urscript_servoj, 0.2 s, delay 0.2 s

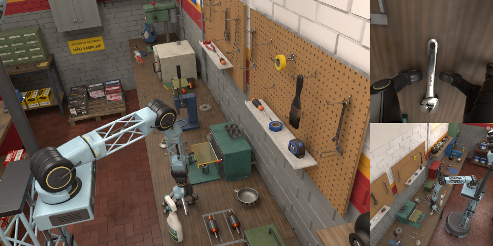R joints -27 84 8 88 136 -12 72, 568 344 4, 0 0 -100, -100 1 0, 34, tips 0 -30 158, 30 124 157, 0 27 160, -30 125 157. Torso joints 956. Camera 439 -1030 1476, 11 83 -54, 98 -20 -10
servoj([-0.4733, 1.4655, 0.1479, 1.5299, 2.3737, -0.2087, 1.2554])
rq_move(197)
set_thumb([0.000, -0.030, 0.158])
set_index([0.030, 0.124, 0.157])
set_middle([0.000, 0.027, 0.160])
set_ring([-0.030, 0.125, 0.157])
set_torso([0.956])

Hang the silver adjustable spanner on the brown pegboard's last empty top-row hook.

servoj([-0.4747, 1.4673, 0.1453, 1.5300, 2.3724, -0.2046, 1.2566])
rq_move(206)
set_thumb([0.000, -0.026, 0.158])
set_index([0.030, 0.124, 0.158])
set_middle([0.000, 0.024, 0.160])
set_ring([-0.030, 0.125, 0.156])
